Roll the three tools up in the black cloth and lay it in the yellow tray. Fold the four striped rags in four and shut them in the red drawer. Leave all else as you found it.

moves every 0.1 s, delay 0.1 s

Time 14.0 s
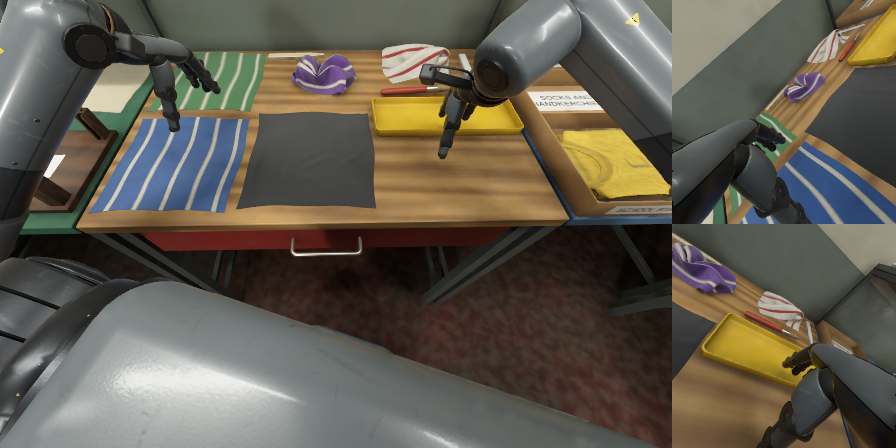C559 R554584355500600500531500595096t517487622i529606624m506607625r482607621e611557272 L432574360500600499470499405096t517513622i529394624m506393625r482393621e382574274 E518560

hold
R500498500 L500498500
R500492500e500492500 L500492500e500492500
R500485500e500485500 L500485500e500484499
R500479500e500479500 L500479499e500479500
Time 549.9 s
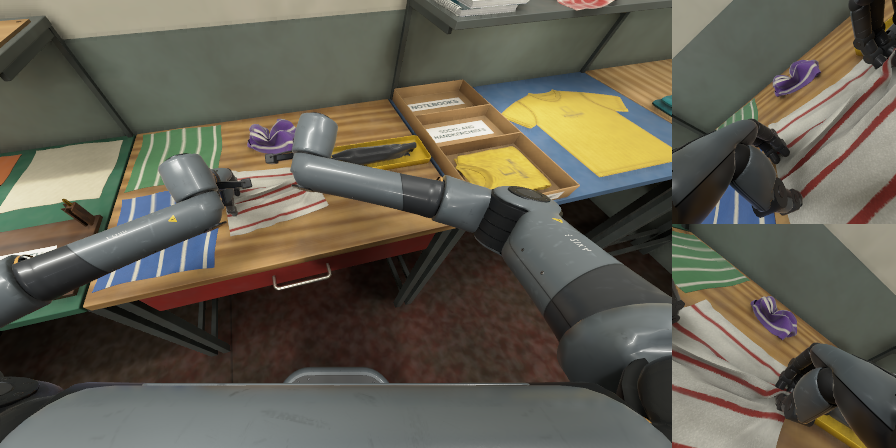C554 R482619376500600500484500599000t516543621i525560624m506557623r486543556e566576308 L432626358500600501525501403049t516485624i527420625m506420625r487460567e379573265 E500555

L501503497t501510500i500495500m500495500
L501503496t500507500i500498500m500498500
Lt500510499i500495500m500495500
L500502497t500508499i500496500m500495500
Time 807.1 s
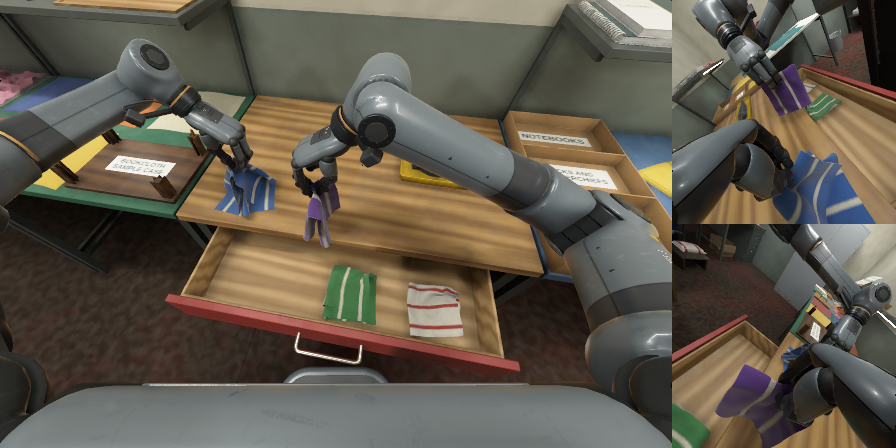C554 R490592337504600500402504517000t518542621i524558624m506556623r486542556e589572301 L439601366500600499402500517000t517457621i524442624m506446623r486458556e390551292 E500555

R493502472499500499500
R493504474499500498500
R493507475
R493511477500500499500
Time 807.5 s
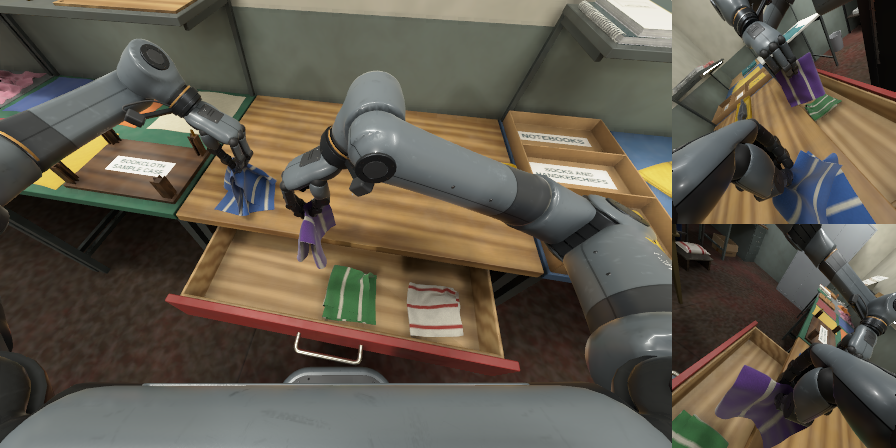C554 R487593325506600499402506517000t518542621i524558624m506556623r486542556e589574300 L439601366500600499402500517000t517457621i524442624m506446623r486458556e390551292 E500555

R494514480500500499500
R495517482499500499500
R495520487499500498500
R496522492
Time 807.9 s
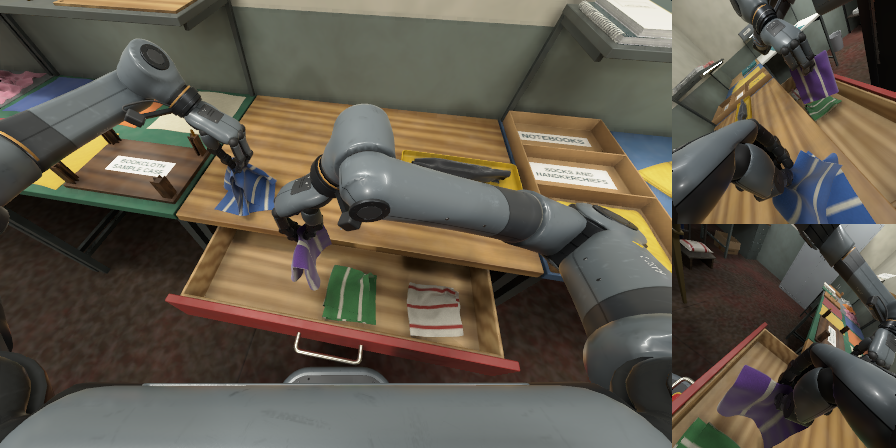C554 R484599316508600498402508518000t518542621i524558624m506556623r486542556e589577299 L439601366500600500402500517000t517457621i524442624m506446623r486458556e390551292 E500555

R497523496500500499500
R498522497500500499500
R498521498500500499500
R499522498500500499500
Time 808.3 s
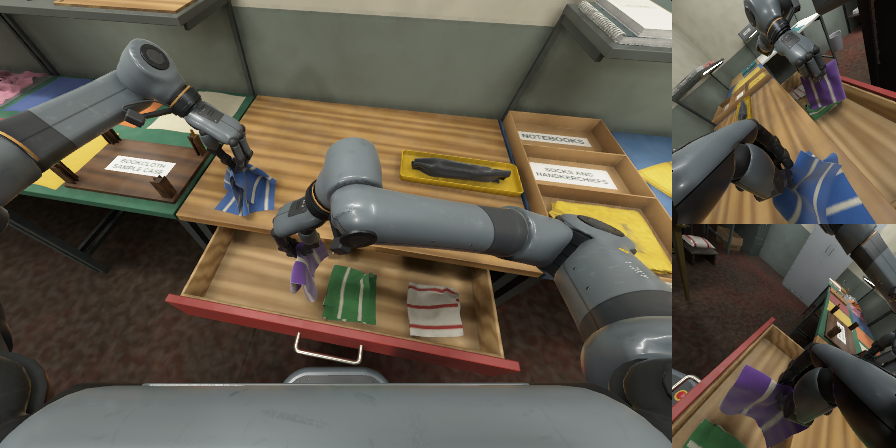C554 R483609313510599498402510518000t518542621i524558624m506556623r486542556e588581297 L439601366500600500402500517000t517457621i524442624m506446623r486458556e390551292 E500555

R499521499500500499500
R499518500
R499514500
R500510500500500499500
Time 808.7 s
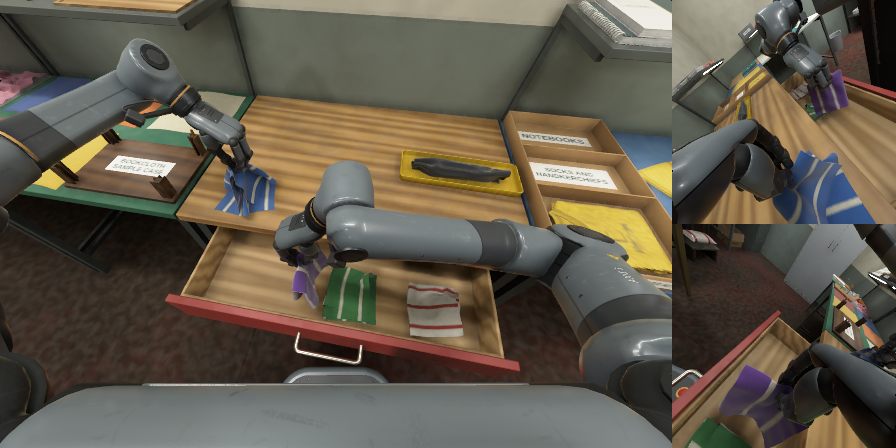C554 R482618313511599498402512518000t518542621i524558624m506556623r486542556e587584295 L439601366500600500402500517000t517457621i524442624m506446623r486458556e390551292 E500555

R500505499
R500501500
hold
hold
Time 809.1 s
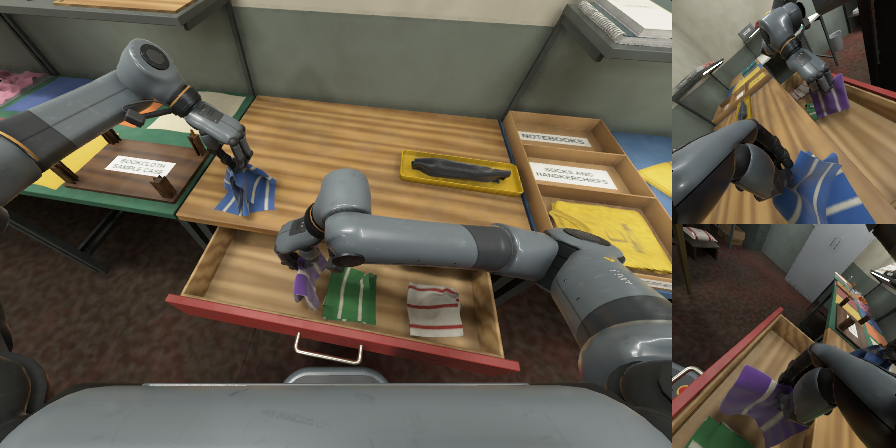C554 R482621313512599498402512517000t518542621i524558624m506556623r486542556e587585295 L439601366500600500402500517000t517457621i524442624m506446623r486458556e390551292 E500555

hold
hold
hold
hold
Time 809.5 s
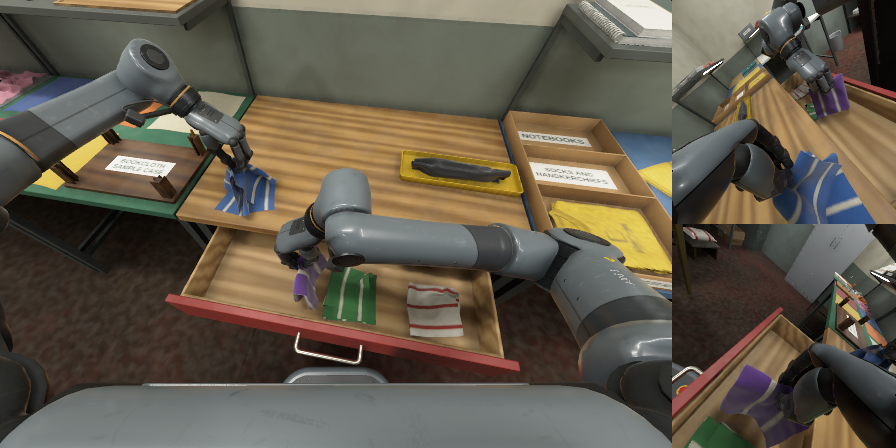C554 R482621313512599498402512517000t518542621i524558624m506556623r486542556e587585295 L439601366500600500402500517000t517457621i524442624m506446623r486458556e390551292 E500555

hold
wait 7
R500502500500499499500
R500505500500498497500
R500508500499497494500
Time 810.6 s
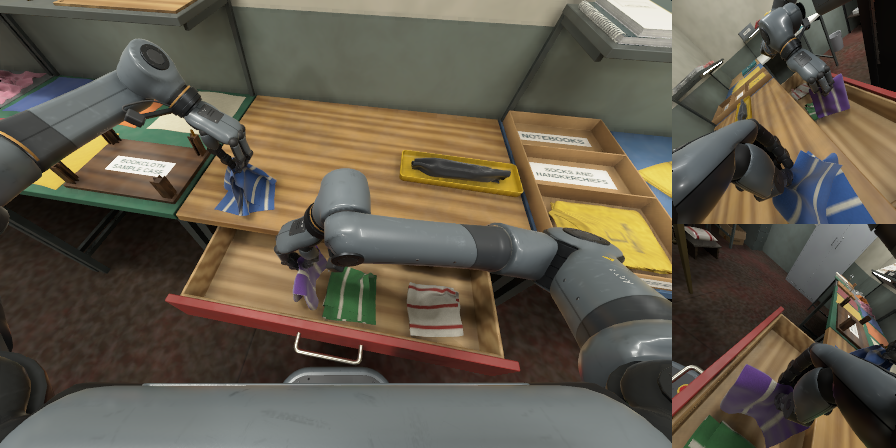C554 R482622313513599498402514517000t518542621i524558624m506556623r486542556e587585295 L439601366500600500402500517000t517457621i524442624m506446623r486458556e390551292 E500555

R500510499498497492500
R499512499499497492500i499491497
R499513500499497491500
R497514500499497491500
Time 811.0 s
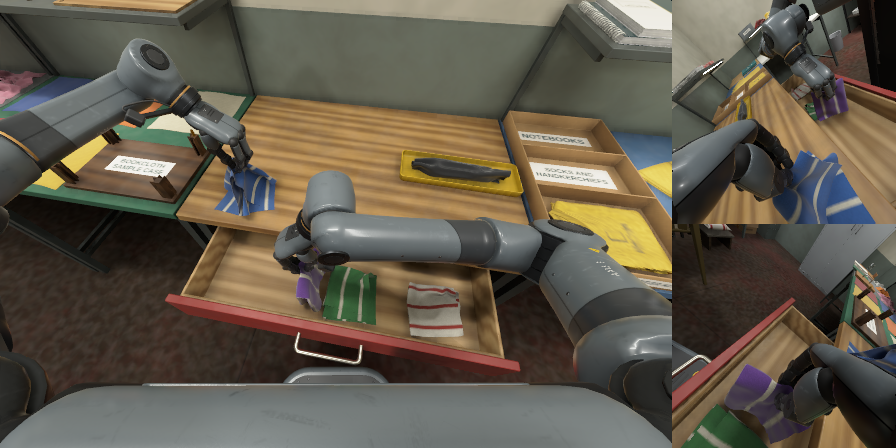C554 R483626313525597497404525512000t518542621i524558624m506556623r486542556e583584298 L439601366500600500402500517000t517457621i524442624m506446623r486458556e390551292 E500555

R495513500499497491500
R493512500499498492500
R490511501500499493500
R489511501500499494500
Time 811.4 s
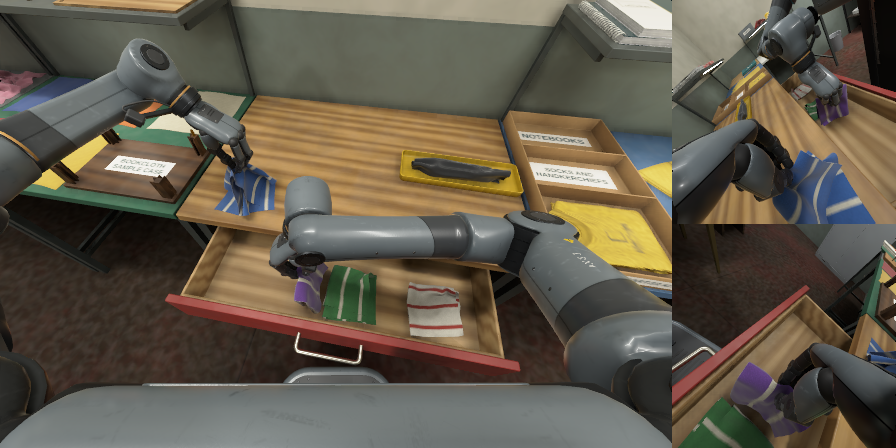C554 R481632313538593496408538508000t518542621i524557624m506556623r486542556e575583302 L439601366500600500402500517000t517457621i524442624m506446623r486458556e390551292 E500555

R490511501500498494500
R490511501500498494500
R490511501499498494500
R490511501499499494500
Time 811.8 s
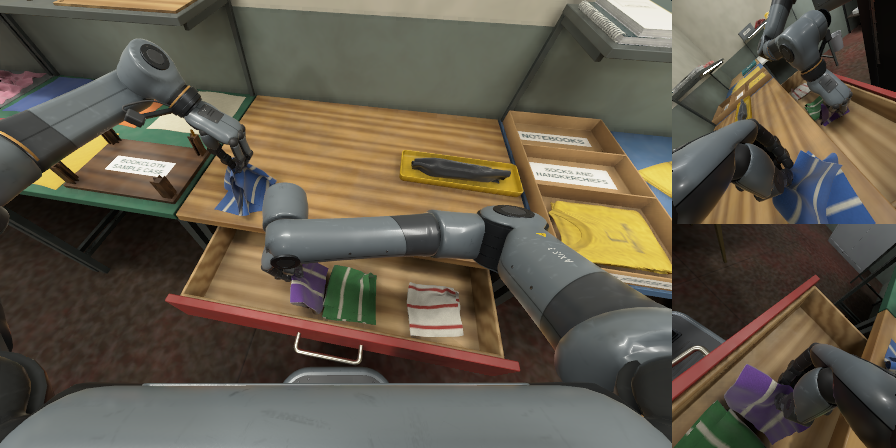C554 R476637314546589497412547505000t518542621i524557624m506556623r486542556e565583305 L439601366500600500402500517000t517457621i524442624m506446623r486458556e390551292 E500555

R489511501499499494500
R489511501499499494500
R489510501498499494500
R490511501498499493500
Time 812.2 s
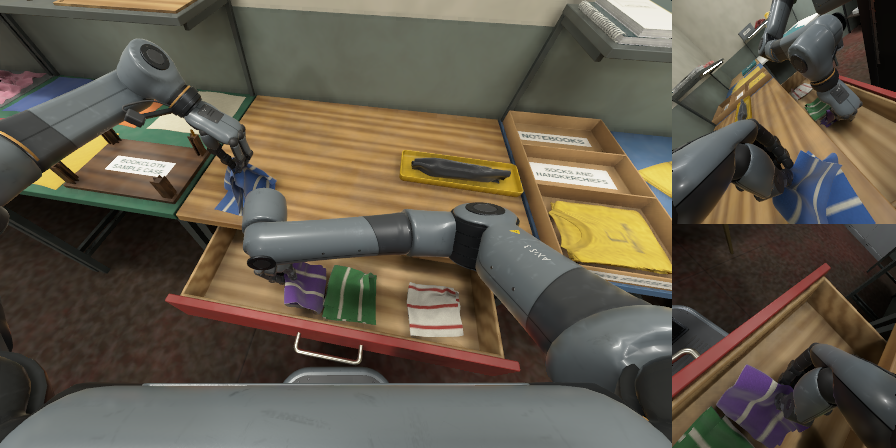C554 R472642314555583496417555503000t518542621i524557624m506556623r486542556e556583306 L439601366500600500402500517000t517457621i524442624m506446623r486458556e390551292 E500555

R490511501499498493500
R490511501499498493500
R490511502499499492500
R489512501498499491500
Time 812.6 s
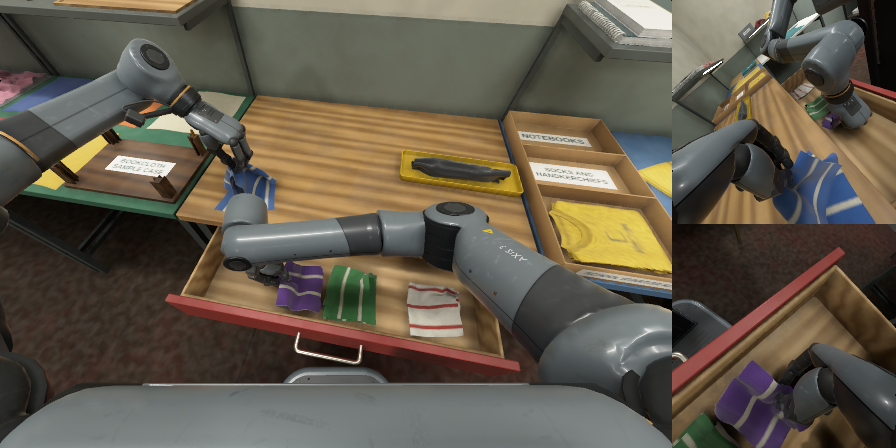C554 R468646315564576495424565499000t518542621i524557624m506556623r486542556e544582305 L439601366500600500402500517000t517457621i524442624m506446623r486458556e390551292 E500555

R489512501498499491500e467491496
R491512501499498491500e469489495
R492510501499499492500e471491493
R493507501499499494500e476493493
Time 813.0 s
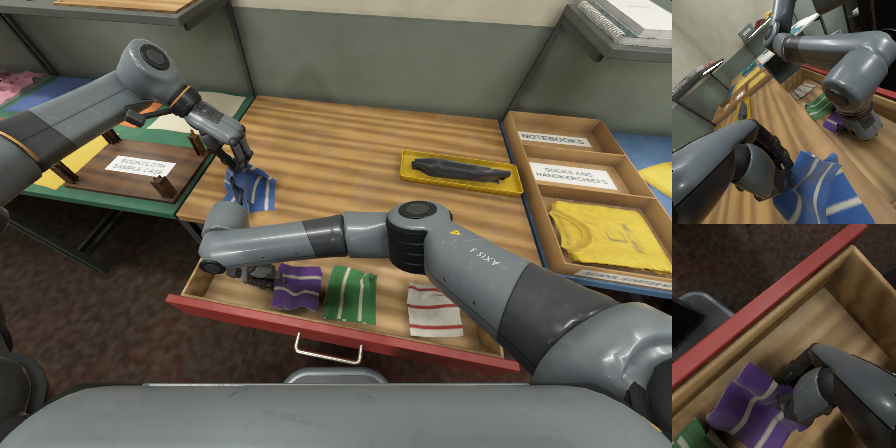C554 R464651315575566494434575496000t517542621i524557624m506556623r486542556e530579303 L440601366500600500402500517000t517457621i524442624m506446623r486458556e390551292 E500555

R496505501500499496500e484494495
R498502500e493496498
hold
hold
